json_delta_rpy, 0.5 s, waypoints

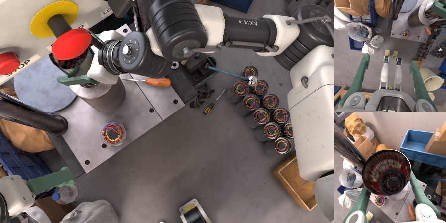R 657 -90 353, 58 48 -66, 65 -76 1, 87. L 421 95 482, 0 0 -100, 0 -100 0, 124. Camera 334 -129 1060, 14 -10 -99, -57 -82 0

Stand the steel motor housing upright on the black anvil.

{"right": {"position": {"x": 2.0, "y": -1.3, "z": -22.2}, "rotation": {"roll": 0.1, "pitch": 1.2, "yaw": 0.2}, "grip": 0.63}, "left": {"position": {"x": 2.6, "y": -0.2, "z": -0.8}, "rotation": {"roll": 0.0, "pitch": 0.1, "yaw": 0.0}}}
